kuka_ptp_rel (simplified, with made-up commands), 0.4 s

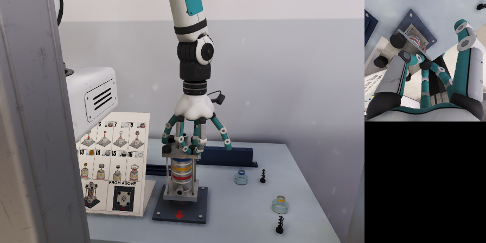R joints 41 32 131 0 18 147, 342 -240 208, -2 1 -100, -99 13 2, 20, tips 0 -17 145, 89 -29 145, 10 14 146, -11 15 146, -89 -29 145. Torso joints 936. Base. Camera -326 -287 520, 94 11 -34, 11 -99 -1

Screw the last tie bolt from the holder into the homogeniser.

GRIP(27.3)
SET_thumb({thumb_x 0.0, thumb_y -10.9, thumb_z 3.4})
SET_index({index_x 3.0, index_y -0.9, index_z -0.9})
SET_middle({middle_x 6.3, middle_y 9.7, middle_z 3.6})
SET_ring({ring_x -6.0, ring_y 9.1, ring_z 3.6})
SET_little({little_x -2.9, little_y -0.9, little_z -0.9})
